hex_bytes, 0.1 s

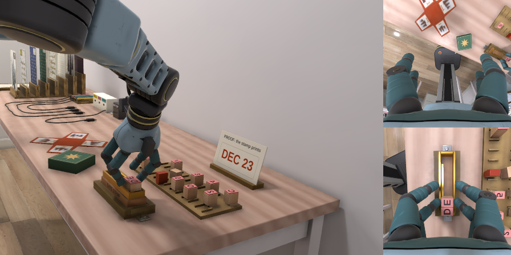R -113 278 726, -24 90 36, 83 0 56, 27, tips 19 -22 131, 19 22 131, -19 20 130, -19 -20 130. L -359 20 1000, 0 100 0, 85 0 -53, 112, tips 19 66 131, 19 -66 131, -19 -66 131, -19 66 131. Camera 348, 1 24 97, 100 -6 0

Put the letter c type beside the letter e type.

8108047E3800800800BEA80080080080080080080080C806800800800800800800800800800000800800800800800800800800800800800800
